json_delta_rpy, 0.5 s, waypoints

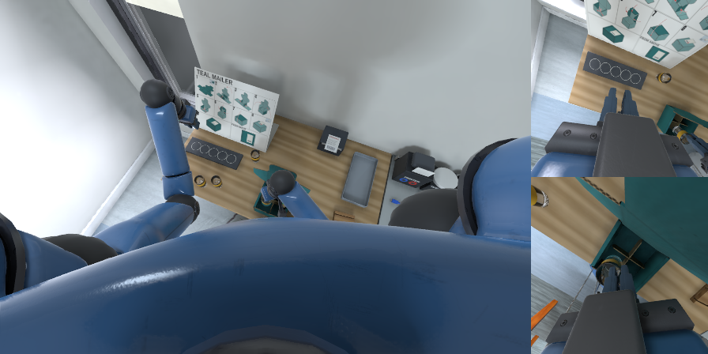R 307 -59 929, 12 10 -99, 26 -96 -6, 9. L 575 204 1084, 28 -10 -95, -33 -94 0, 14. Base. Camera 86 -7 1697, 37 -5 -93, -12 -99 0

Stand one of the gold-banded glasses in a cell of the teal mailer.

{"right": {"position": {"x": 0.5, "y": 0.5, "z": -73.2}, "rotation": {"roll": 0.0, "pitch": 0.0, "yaw": -0.2}, "grip": 0.07}, "left": {"position": {"x": 0.2, "y": 0.1, "z": -0.1}}, "base": {"forward": -0.2, "left": -0.1, "turn_left": 0.0}}
